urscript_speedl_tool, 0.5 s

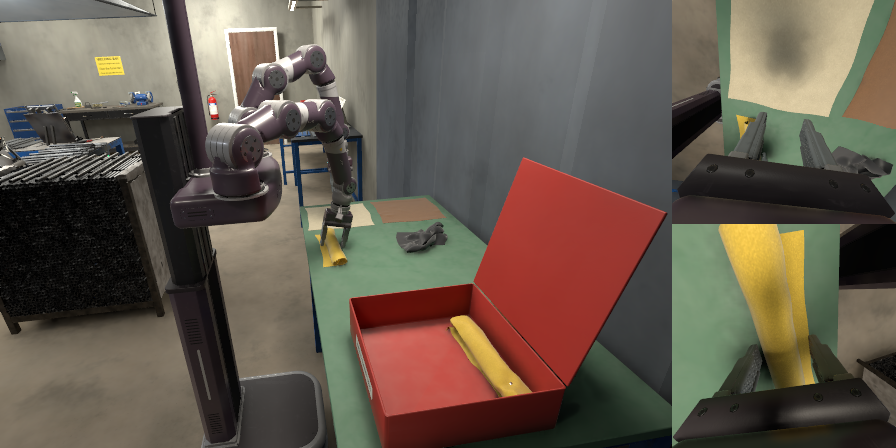R -38 607 1228, -23 97 -3, -96 -23 -15, 66. L -3 472 1447, -1 100 -1, 99 1 13, 48. Base. Camera 631, -2 40 92, 100 4 0

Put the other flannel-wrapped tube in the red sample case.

speedl(in_tool([0.001, -0.002, 0.013, 0.00, 0.00, 0.00]), a=5) # right
rq_move(134) # right
speedl(in_tool([0.000, 0.000, 0.000, 0.00, 0.00, 0.00]), a=5) # left
rq_move(126) # left
set_base([0.000, 0.000, 0.000])
